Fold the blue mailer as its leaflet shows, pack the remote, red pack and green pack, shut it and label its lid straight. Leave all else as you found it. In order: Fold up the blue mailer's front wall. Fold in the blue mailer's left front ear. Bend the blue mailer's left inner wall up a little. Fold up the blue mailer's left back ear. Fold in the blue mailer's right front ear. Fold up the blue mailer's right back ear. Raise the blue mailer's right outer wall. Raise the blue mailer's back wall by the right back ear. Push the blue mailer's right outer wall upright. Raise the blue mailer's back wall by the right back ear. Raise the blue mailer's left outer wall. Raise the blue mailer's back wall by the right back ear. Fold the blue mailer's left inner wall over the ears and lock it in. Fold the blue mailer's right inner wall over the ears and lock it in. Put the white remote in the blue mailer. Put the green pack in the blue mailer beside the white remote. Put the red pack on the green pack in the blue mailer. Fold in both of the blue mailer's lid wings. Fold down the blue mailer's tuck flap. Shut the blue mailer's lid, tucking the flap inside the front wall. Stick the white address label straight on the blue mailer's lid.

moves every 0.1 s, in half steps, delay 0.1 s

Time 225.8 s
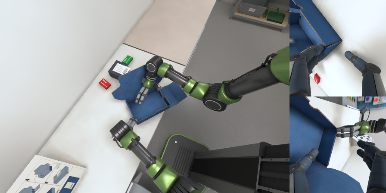C566 R489690332457552426479415452092t500444645i512553647m488553647e580645315 L475710299522580555465560428045t500526646i512462648m488464648e530644221

Li500523495m500520498
Li500522495m500519497
L508516493i500520495
L508516493i500519495m500516497
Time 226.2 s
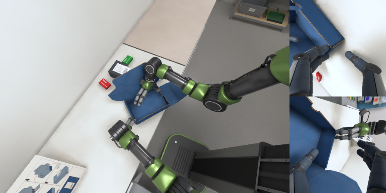C566 R488690330457552426479415452092t500444645i512553647m488553647e580645314 L474709300522579557466561429037t500526646i512472647m488473648e530643222

L507514492m500515497
L507514490i500518495m500515497
L507512490m500514497
L507512490m500512497
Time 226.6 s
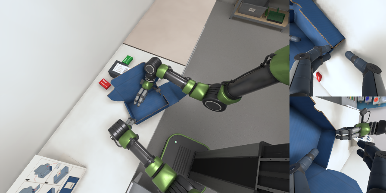C566 R488690330457552426479415452092t500444645i512553647m488553647e580645314 L474709300522579557466561428033t500527646i512476646m488477647e530643222

L507510490i500514496
L507510492i500512496m500508498
L506508494i500510497m500506498
L506508494m500505499
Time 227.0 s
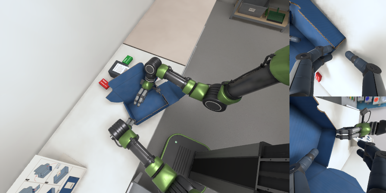C566 R488690330457552426479415452092t500444645i512553647m488553647e580645314 L474709300522580556466560428029t500527646i512480645m488481645e530643222

Li500508498m500503500
R504496493 L506504494i500506498m500501500
R507494488 L506502494i500505499m500500501
R510492482 L506500494i500504499m500499501
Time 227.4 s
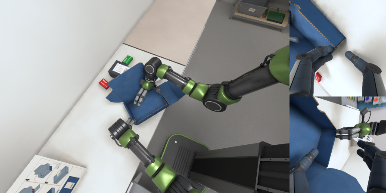C566 R488689329457552426479415452092t500444645i512553647m488553647e581645314 L474708300522580555466560427029t500527646i512480645m488481645e530643222

R510492481 L504496493i500503500m500497501
R510492481 L504494493i500502500m500496501
R510492481 L503490495i500501500m500495501
R510492481 L502482496m500495501
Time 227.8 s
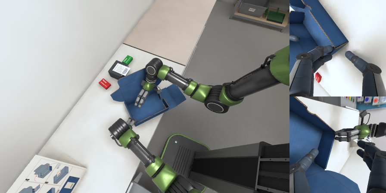C566 R490688327457552426479415452092t500444645i512553647m488553647e582645312 L475708300522581555466559427030t500527646i512480646m488479646e530643222

R514490483 L500472500498504504500i500498501m500496501
R526490487 L500472509493512512500i500495501
R538490493 L499478518488522523500i500495501
R549492497 L499482527486528531500
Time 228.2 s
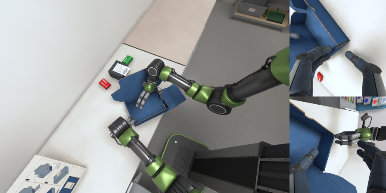C566 R492687324457552427479415452092t500444645i512553647m488553647e585646311 L475704300521582552461556427033t500527646i512478646m488475647e530643222

R553492499 L499484531484530534500i500498500
R555492500 L499484531484532534500
R555492500 L499486531483532536500i500499500
R556492498 L497488530483534536500
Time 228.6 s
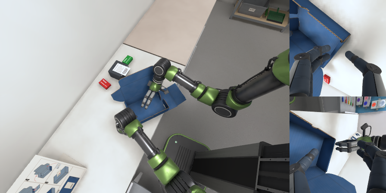C566 R500686325457552427479415452092t500444645i512553647m488553647e590647308 L474702305514590542441541431035t500527646i512475646m488475647e531643225

R551492498 L497488530483534536500
R538494498 L497486530483532536500
L499486531483532536500
L500486530484532534500
